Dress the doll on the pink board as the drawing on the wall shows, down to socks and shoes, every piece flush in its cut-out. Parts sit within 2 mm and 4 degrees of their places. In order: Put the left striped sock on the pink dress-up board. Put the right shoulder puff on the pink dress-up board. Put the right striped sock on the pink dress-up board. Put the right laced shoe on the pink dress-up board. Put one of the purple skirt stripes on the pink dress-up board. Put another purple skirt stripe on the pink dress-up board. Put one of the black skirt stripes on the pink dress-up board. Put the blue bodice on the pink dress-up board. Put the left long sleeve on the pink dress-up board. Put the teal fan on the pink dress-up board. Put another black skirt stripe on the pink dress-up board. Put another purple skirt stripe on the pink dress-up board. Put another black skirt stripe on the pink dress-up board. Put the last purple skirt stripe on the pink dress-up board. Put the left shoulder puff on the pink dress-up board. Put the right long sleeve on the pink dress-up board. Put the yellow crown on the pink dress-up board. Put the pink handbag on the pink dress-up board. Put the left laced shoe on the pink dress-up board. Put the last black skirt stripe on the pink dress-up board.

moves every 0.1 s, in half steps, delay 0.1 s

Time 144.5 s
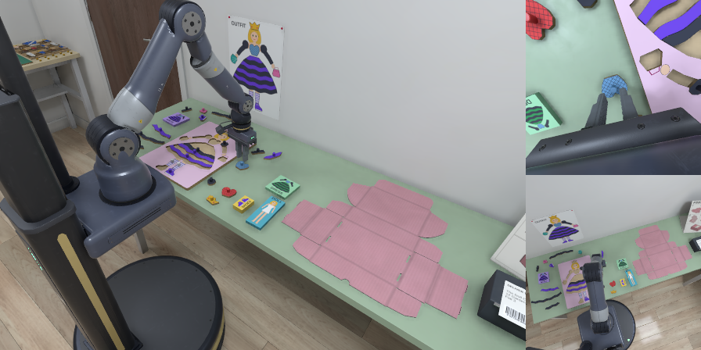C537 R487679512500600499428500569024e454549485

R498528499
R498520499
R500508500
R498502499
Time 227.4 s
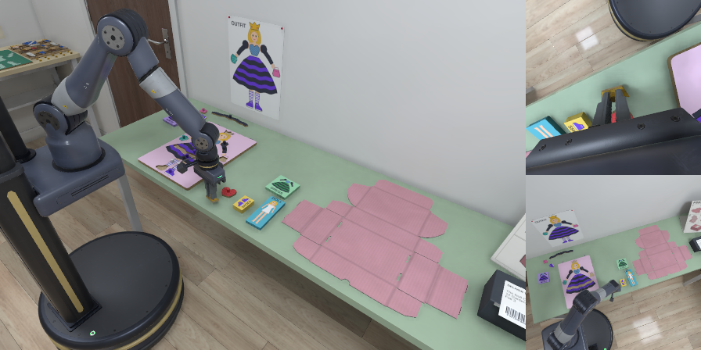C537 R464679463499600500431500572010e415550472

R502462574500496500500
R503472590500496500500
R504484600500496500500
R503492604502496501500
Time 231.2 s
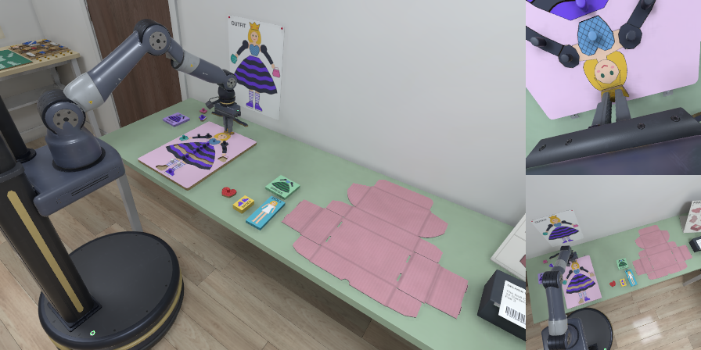C537 R469682571500600499421500561010e416572531

R501508498
R499508497
hold
hold
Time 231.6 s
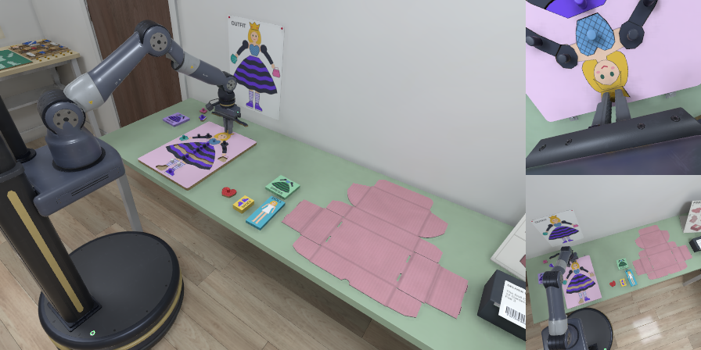C537 R469684570500600499421500561010e416573531

R498500499
hold
hold
hold
R498500499500500500514
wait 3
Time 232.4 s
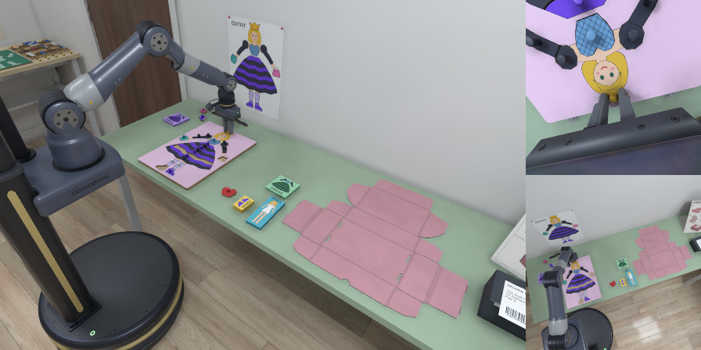C537 R469684570500600499421500561024e416573531

hold
hold
R499476502
R494454508
R480450525
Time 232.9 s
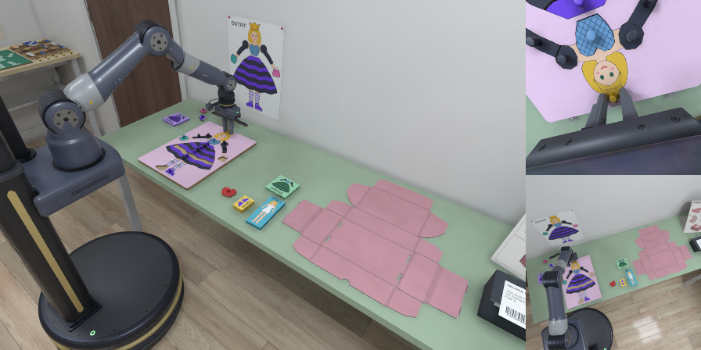C537 R469681571500600499421500561024e415570530

R465460547
R453472567
R445482579
R443492582
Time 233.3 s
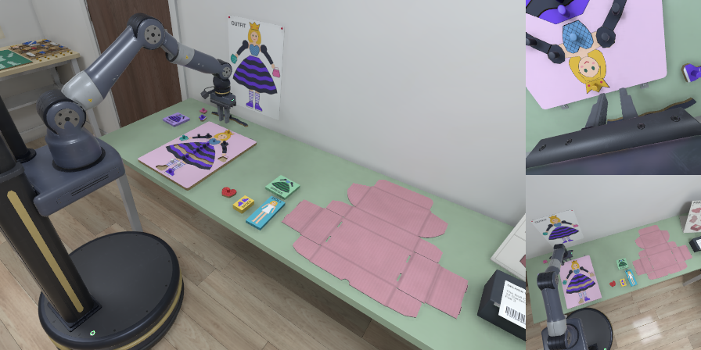C537 R461673583500600499421501561024e408568536

R442496584
R440498587
R440500587502500501500
R442500584
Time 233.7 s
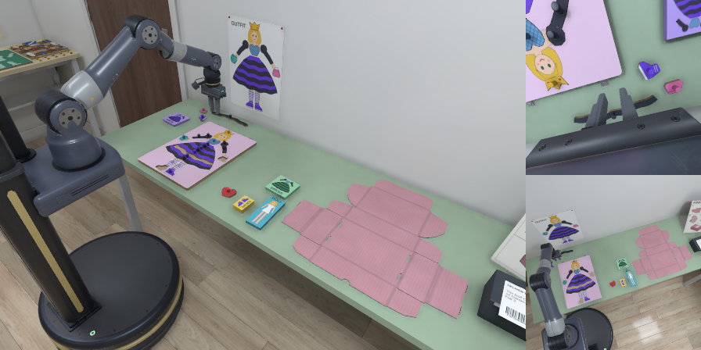C537 R449673602500600499421501561024e401574546

R444500581
R451502571
R457508563
R467518548
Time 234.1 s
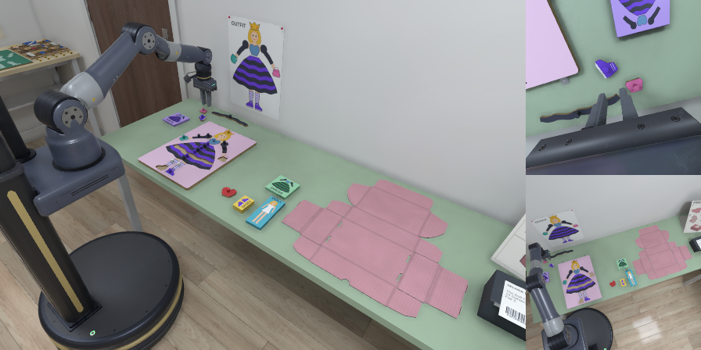C537 R438673619500600499421501561024e396582555

R476524532502498501500
R487516515
R498504503
R501498498
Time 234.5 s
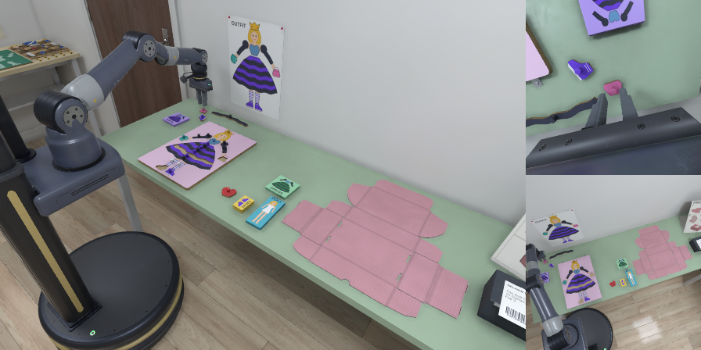C537 R433677625499600499420500560024e395587557

hold
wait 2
R499512497
R499526497
R499530497
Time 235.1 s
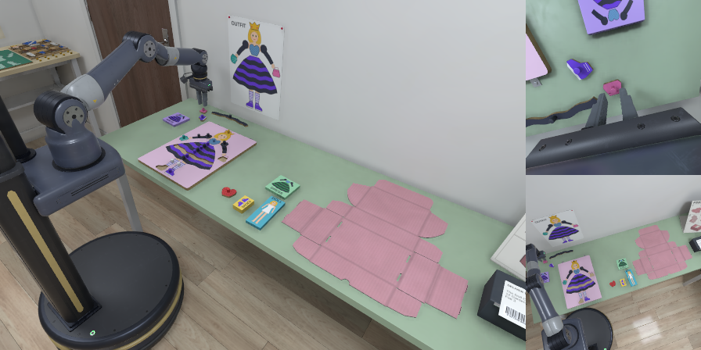C537 R433679625499600499420500560024e395589558

R501526498
R501518498
R501510498
hold
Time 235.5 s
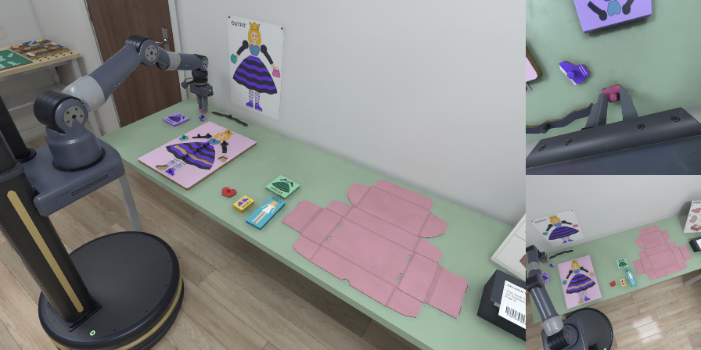C537 R434685625499600499420500560024e395592558

hold
R499498497500500500476
hold
hold
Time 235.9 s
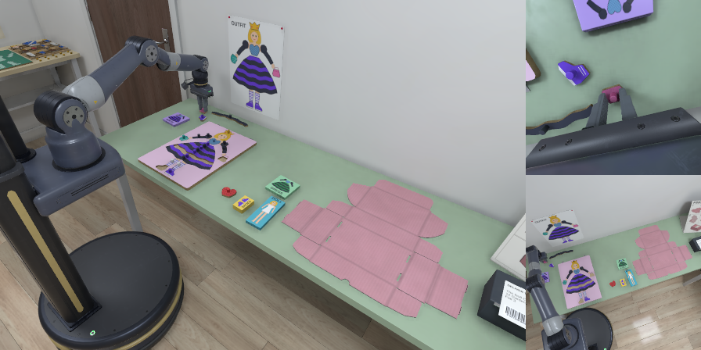C537 R434685625499600499420500560013e395592558

hold
hold
hold
R499476497
R501454491
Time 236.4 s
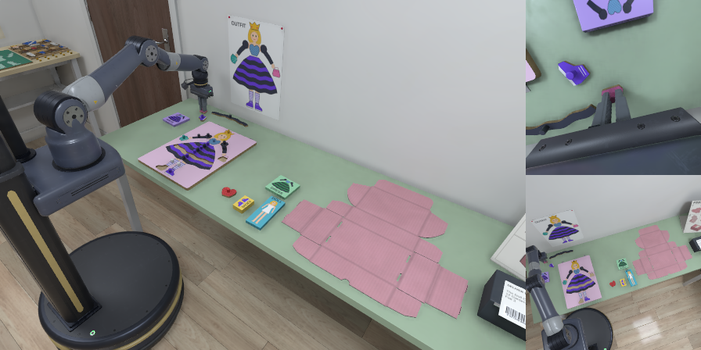C537 R434685625499600499420500560010e395591558

R508446471
R515450450
R525460429500502500500
R529472413
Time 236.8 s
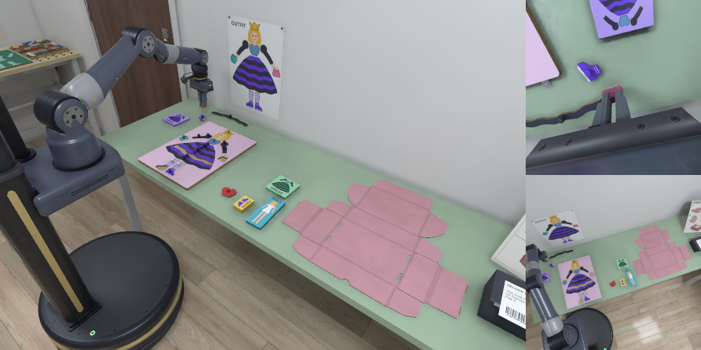C537 R436674618499600500420500560010e396577552

R531484402
R533492399
R534498397
R533498399498502499500
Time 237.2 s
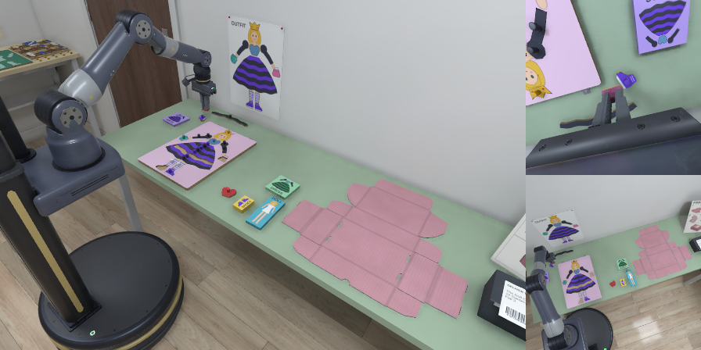C537 R443671597499600500421500561010e400564541

R533498399
R532498401
R532498401499502502500
R533498399
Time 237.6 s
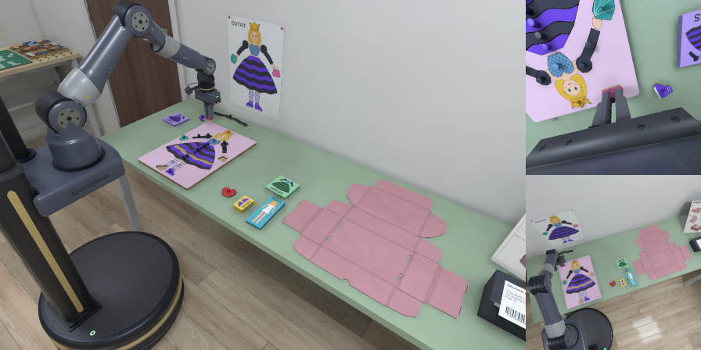C537 R450671575500600499421500562010e404557530

R533498399
R532500398
R533498399499502497500
R533498399
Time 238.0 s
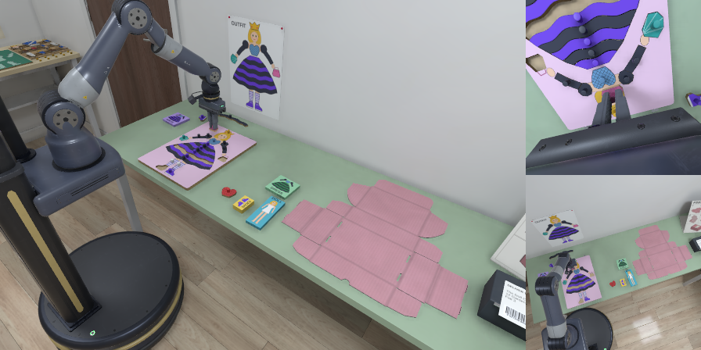C537 R457671553499600499422500562010e408552518

R531498402
R531502402
R529506413
R523512424497502501500
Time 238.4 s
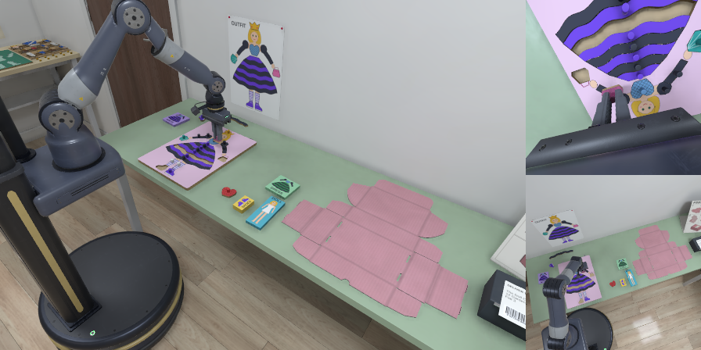C537 R464671532500600500422500563010e411551508

R519522438
R515530454
R507536476
R503534492
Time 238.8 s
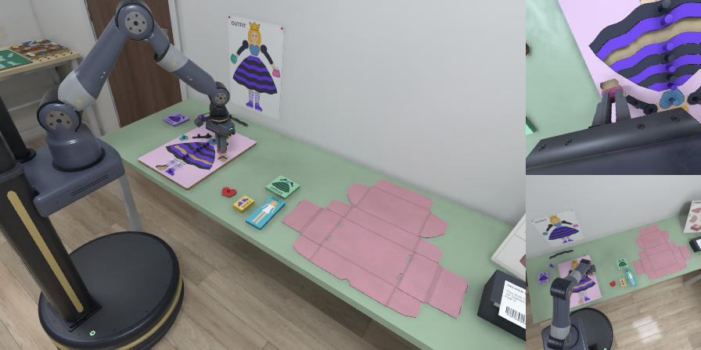C537 R467677520499600499423500563010e416554504

R500520500
hold
hold
hold
